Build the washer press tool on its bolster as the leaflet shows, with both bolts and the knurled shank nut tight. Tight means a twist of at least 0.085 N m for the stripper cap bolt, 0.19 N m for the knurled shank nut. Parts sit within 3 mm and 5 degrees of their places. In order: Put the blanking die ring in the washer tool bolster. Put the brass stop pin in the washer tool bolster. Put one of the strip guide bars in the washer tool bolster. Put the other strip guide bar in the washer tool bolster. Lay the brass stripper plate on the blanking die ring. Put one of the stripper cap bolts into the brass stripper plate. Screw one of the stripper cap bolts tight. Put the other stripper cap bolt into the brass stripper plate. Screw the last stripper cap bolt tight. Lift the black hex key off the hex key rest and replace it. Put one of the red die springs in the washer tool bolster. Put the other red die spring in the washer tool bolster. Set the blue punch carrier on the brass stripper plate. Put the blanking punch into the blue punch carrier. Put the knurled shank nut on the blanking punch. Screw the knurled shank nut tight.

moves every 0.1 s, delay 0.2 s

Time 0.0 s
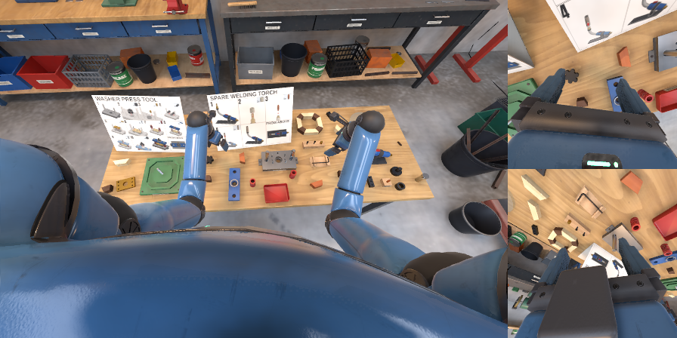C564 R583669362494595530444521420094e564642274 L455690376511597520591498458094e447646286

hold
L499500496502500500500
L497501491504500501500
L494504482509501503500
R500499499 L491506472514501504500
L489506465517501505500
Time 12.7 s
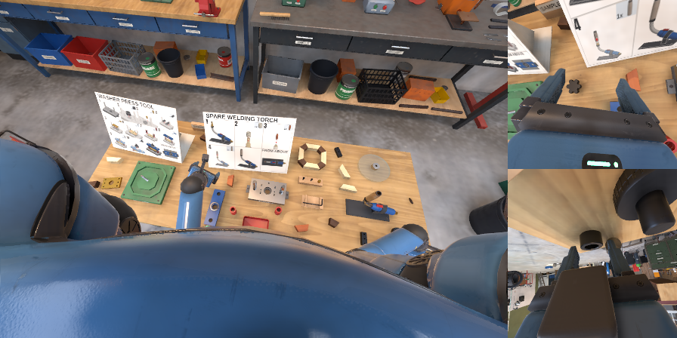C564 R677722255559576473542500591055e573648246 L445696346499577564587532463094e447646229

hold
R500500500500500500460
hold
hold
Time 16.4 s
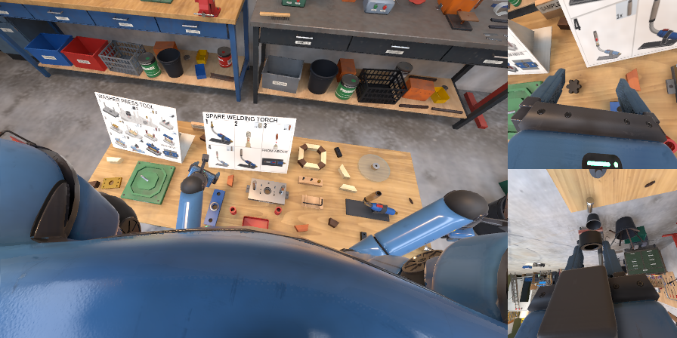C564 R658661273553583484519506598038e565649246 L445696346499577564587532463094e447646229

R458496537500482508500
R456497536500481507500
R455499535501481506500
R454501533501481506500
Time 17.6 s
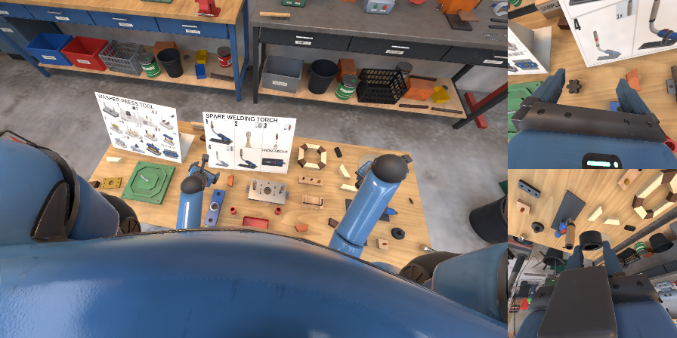C564 R598661317529593523437500577038e554650242 L445696346499577564587532463094e447646229

R448513517504480501500
R447515515505480501500
R447516513506481501500
R447517511506481500500
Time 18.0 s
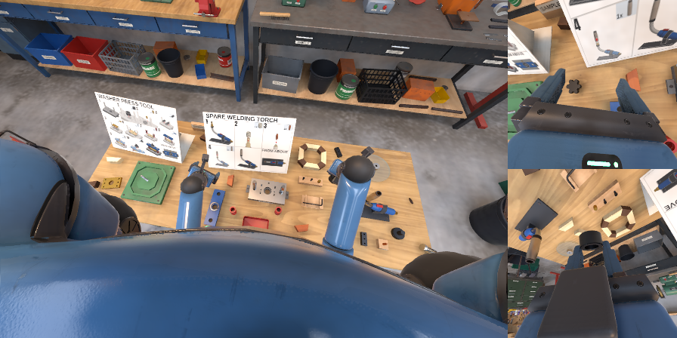C564 R573667326517591537415495552038e552650234 L445696346499577564587532463094e447646229

R448518509506481499500
R448520507507481499500
R448520505508481498500
R448522503508482498500
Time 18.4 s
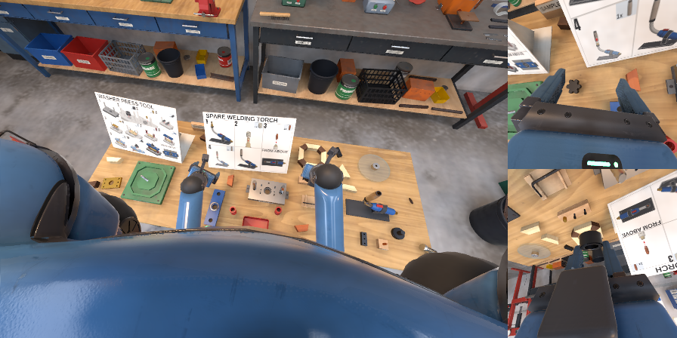C564 R550674331506587548404493525038e555649227 L445696346499577564587532463094e447646229

R449523501508482498500
R452524499508483497500
R459526498507485497500
R468528498505488498500
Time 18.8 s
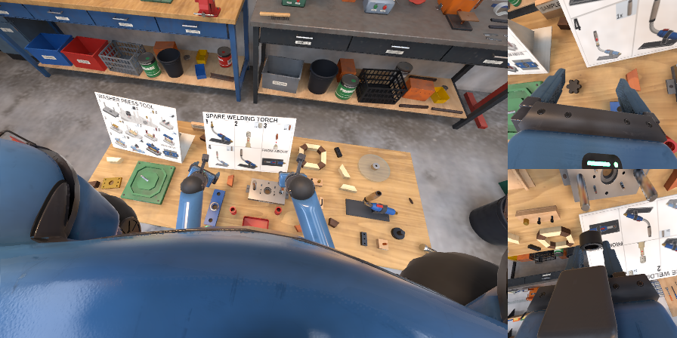C564 R527684333496581559400496498038e559649225 L445696346499577564587532463094e447646229

R479530498503493499500
R489532499502497500500
R496533499
R499532499
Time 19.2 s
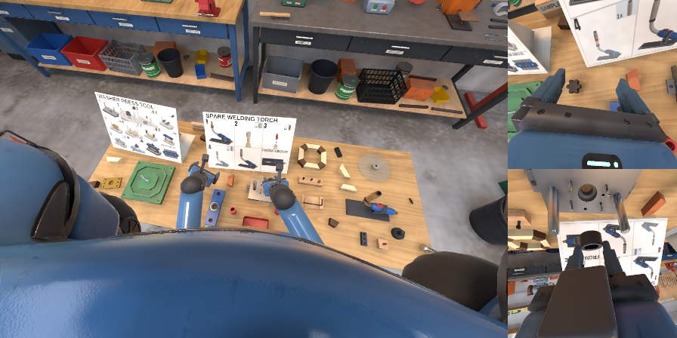C564 R515697332490577563401500483038e561649226 L445696346499577564587532463094e447646229

R500529499500499500500
R500526499
R500519500
R500511500
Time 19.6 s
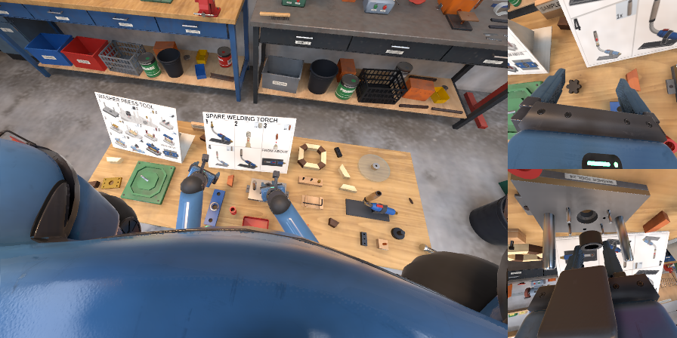C564 R515710332489577563402500482038e560649227 L445696346499577564587532463094e447646229

R500504499
hold
hold
hold
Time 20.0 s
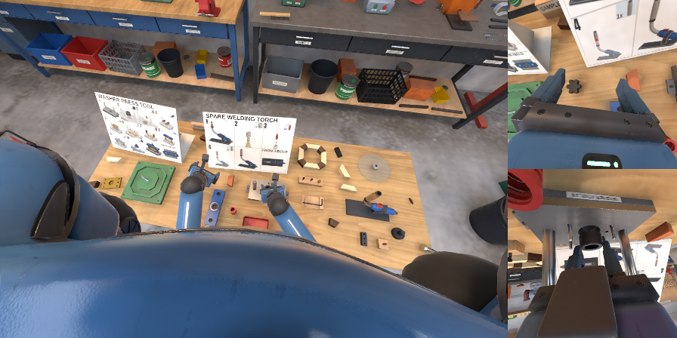C564 R515715332488577563402500482038e559649228 L445696346499577564587532463094e447645229

R500501500
R501502501
R501502501
R500503500
R500503500
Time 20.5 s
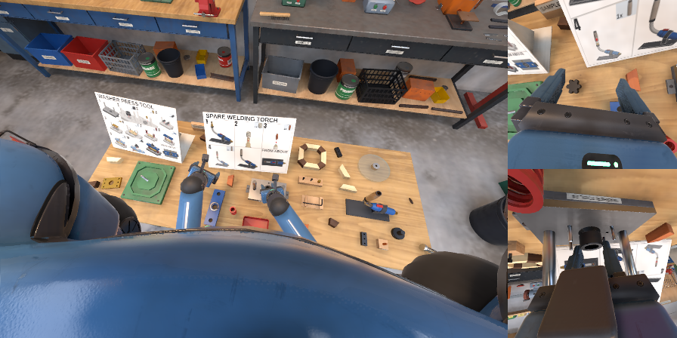C564 R515716332488577563402500482038e559649228 L445696346499577564587532463094e447646229

R500504500
R500505500
R500505500
R500505499
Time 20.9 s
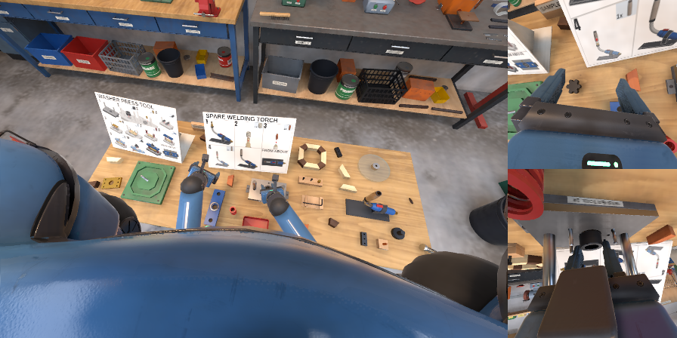C564 R515717332489577563402500482038e559649228 L445696346499577564587532463094e447646229

R500504499
R500503500
hold
hold
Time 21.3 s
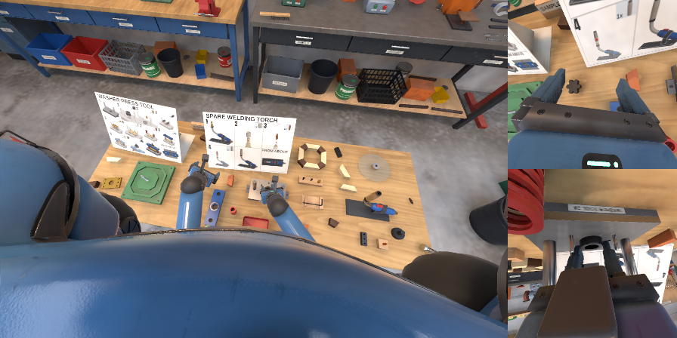C564 R515719332489577563402500482038e559649229 L445696346499577564587532463094e447646229

hold
R500500500
hold
hold
hold
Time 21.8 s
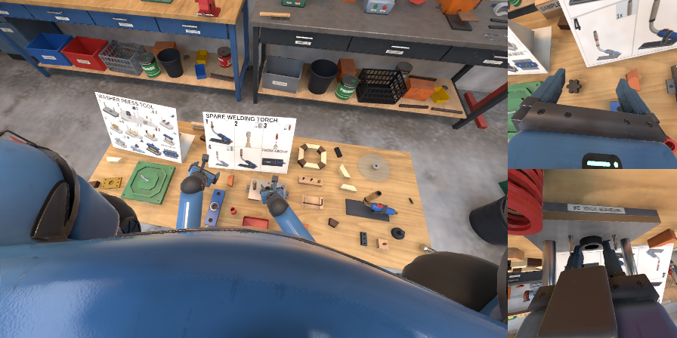C564 R515719332489577563402500482038e559649229 L445696346499577564587532463094e447646229

R500500500500500500514
R500500500500500500508
hold
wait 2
R500500500500500500497
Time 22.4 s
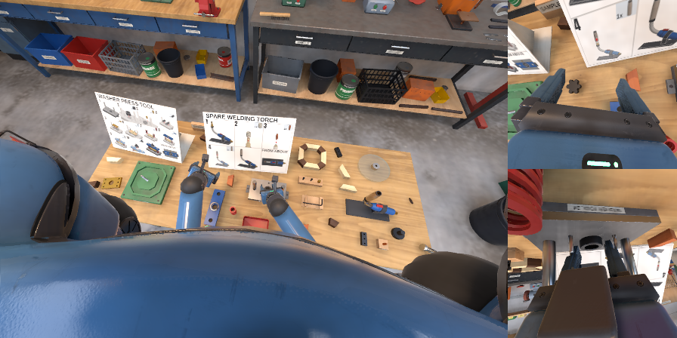C564 R515719332488576563402500482051e559649229 L445696346499577564587532463094e447646229

hold
hold
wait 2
R500497500
R500493499500500500503
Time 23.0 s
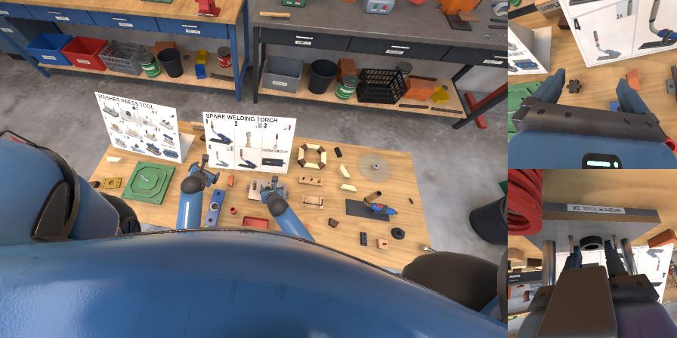C564 R515720332488576563402500482044e559649229 L445696346499577564587532463094e447646229

R500489499
R500486500
R500486500
R500489500
